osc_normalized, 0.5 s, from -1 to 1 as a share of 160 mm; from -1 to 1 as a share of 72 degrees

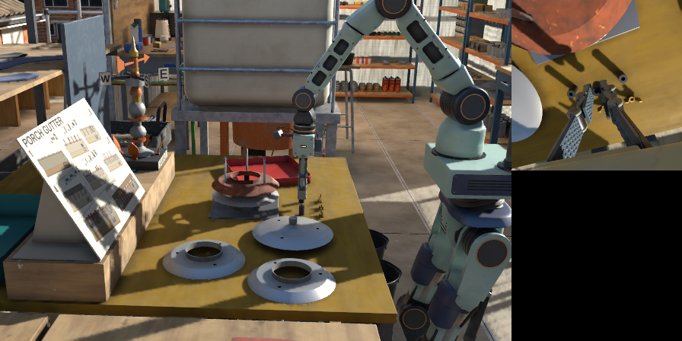R 473 -11 935, 0 0 -100, -7 -100 0, 15. Base. Camera 556 1664 1548, 3 -95 -31, -100 -4 1

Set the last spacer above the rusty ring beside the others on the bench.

[-0.001, 0.000, -0.089, 0.000, 0.000, 0.000, 0.90, 0.000, 0.000, 0.000]
